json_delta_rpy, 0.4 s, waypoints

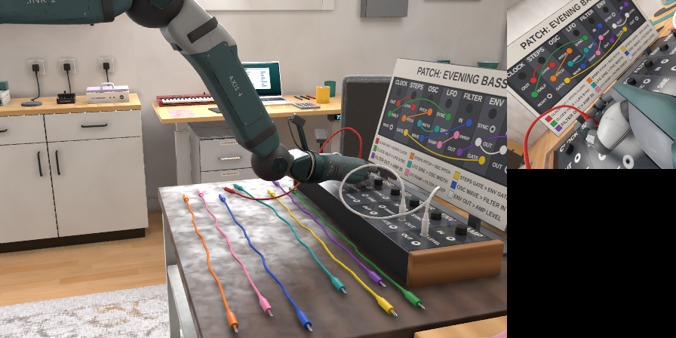R 818 -161 893, 89 39 -22, 37 -92 -14, 0, tips 18 37 106, 19 55 108, 7 45 63. Camera -11 -821 1188, 61 75 -28, 77 -63 -1

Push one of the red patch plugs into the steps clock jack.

{"arm": {"position": {"x": -5.9, "y": -0.9, "z": -3.8}, "rotation": {"roll": -3.7, "pitch": 2.1, "yaw": 0.7}, "thumb": {"thumb_x": 2.2, "thumb_y": 17.0, "thumb_z": -9.9}, "index": {"index_x": 3.0, "index_y": -16.0, "index_z": -10.3}, "middle": {"middle_x": 0.0, "middle_y": -0.7, "middle_z": -0.4}}}
